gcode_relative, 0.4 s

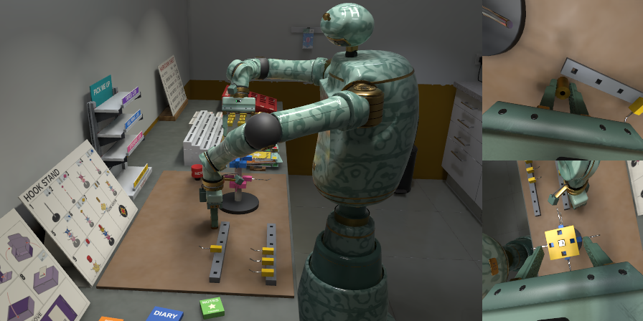R 418 26 1076, 0 43 -90, 100 1 0, 77. L 483 205 838, 0 0 -100, -18 98 0, 24. Base. Camera 327 1412 1549, 5 -92 -38, -100 -6 0

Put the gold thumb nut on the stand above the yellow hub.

T1 G91 G1 X20.2 Y-37.6 Z15.2
T2 G91 G1 X0.0 Y-0.8 Z31.0 A0.0 B0.0 C0.0 S0.0
